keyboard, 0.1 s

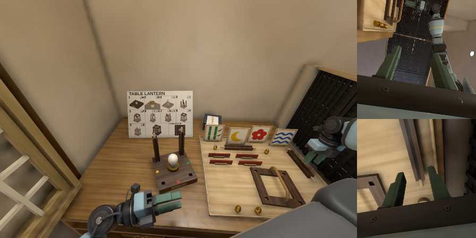R 632 523 404, 0 100 -2, 100 0 -3, 38. L -4 446 196, 97 -1 23, 0 -100 0, 52. Base. Camera 1453, 0 57 82, 100 0 0

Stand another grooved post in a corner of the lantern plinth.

R> d1 f8 w6
